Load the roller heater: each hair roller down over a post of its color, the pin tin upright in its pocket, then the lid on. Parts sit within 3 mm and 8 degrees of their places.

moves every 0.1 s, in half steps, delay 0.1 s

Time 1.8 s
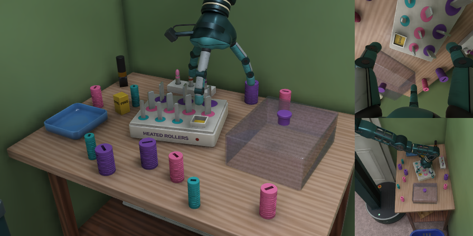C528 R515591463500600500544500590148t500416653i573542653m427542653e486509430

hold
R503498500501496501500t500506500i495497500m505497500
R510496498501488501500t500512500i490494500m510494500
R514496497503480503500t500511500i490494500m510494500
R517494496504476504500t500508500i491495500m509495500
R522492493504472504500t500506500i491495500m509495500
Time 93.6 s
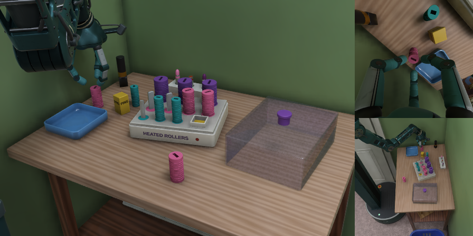C528 R438601500500600499479499402037t500473652i523513653m477513652e440549417

hold
hold
R501512501
R503522503501502499500
R501526501
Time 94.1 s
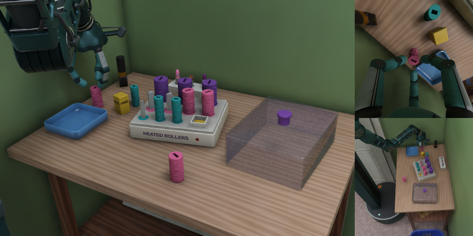C528 R438603500500600500479500402037t500473652i523513653m477513652e440549417

R500526500
R500520500
R500512500
hold
hold
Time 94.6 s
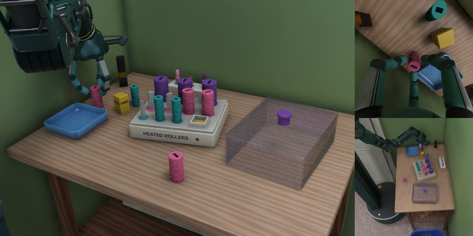C528 R438608500500600500478500402037t500473652i523513653m477513652e440549417

hold
Rt500505500i495497500m504498500
hold
Rt500505500i495497499m504498500
Rt500505500i495497499m504498500
Rt500505500i495497500m504498500
Rt500501499i499499499m501499499
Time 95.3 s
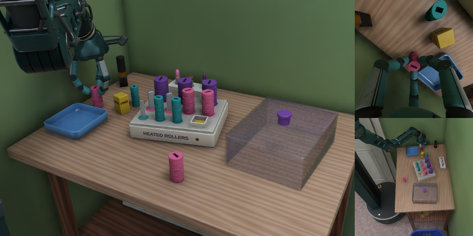C528 R438608500500600500478500402026t500479653i518510653m481511653e440549417

Rt500504498i494496497m506496497
Rt500508496i488493494m512493494
Rt500511495i486492492m514492493
R500500500
Ri487493493
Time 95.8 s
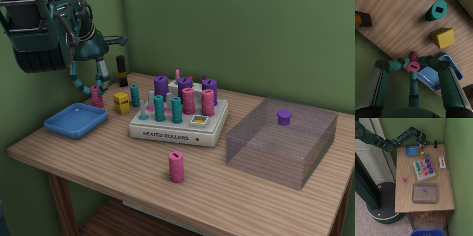C528 R438608500500600500478500402023t500481652i516510652m482510652e440549417

hold
hold
R500486500
R500468500
R500442500
R501418499
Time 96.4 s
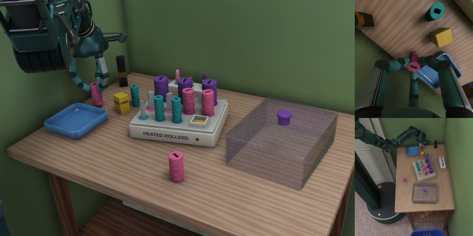C528 R438605500500600500478500402023t500481652i516509652m482510652e440549417

R507406495500502500500
R518410489499508501500
R536428479499518501500
R554450468500526500500
R563472460500532500500
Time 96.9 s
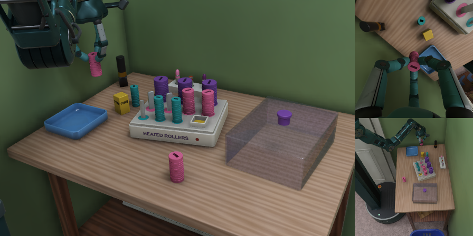C528 R442582498500600501471501404023t500481652i516509652m482510652e441548419

R566486457499534499500
R566496457497532500500
R568500459497532500500
R568500459499532499500
R566500457500532500500
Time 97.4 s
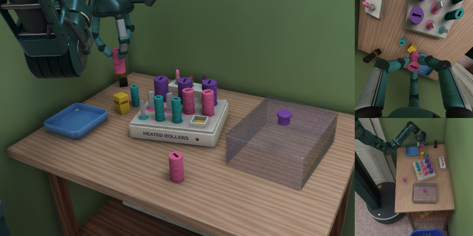C528 R460578486500600500443500418023t500481652i516509652m482510652e446551413

R566500457500532500500
R565500459499534499500
R565504459499534499500
R563510460499530499500
R555514466499526499500
